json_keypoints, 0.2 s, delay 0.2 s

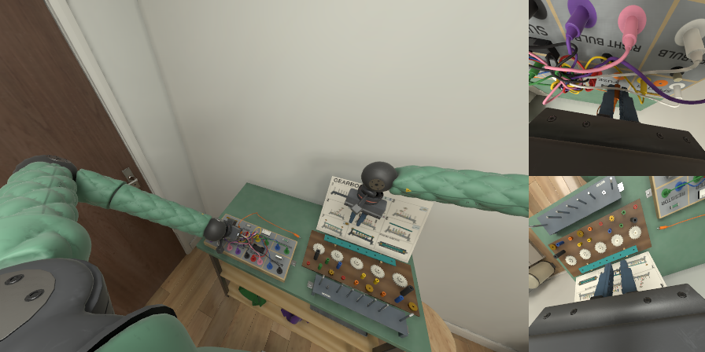R 631 -133 297, 1 0 -100, 23 97 0, 14. L 576 341 69, 61 -9 -79, 14 99 0, 10. Camera 143 33 827, 72 28 -63, 36 -93 0
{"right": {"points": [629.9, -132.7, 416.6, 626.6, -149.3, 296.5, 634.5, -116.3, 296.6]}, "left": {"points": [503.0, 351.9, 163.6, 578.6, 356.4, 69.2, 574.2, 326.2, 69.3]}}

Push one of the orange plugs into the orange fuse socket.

{"right": {"points": [630.0, -132.7, 416.4, 626.7, -149.2, 296.4, 634.7, -116.2, 296.5]}, "left": {"points": [504.1, 351.3, 156.7, 579.0, 350.6, 62.4, 576.1, 330.8, 62.4]}}
